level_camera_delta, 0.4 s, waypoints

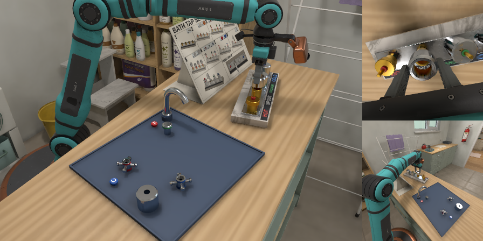R 265 534 1023, 0 100 0, 33 0 94, 53. Base. Camera 652, -1 58 82, 100 1 0

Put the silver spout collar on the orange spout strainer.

R500509500500500500490 B500500500
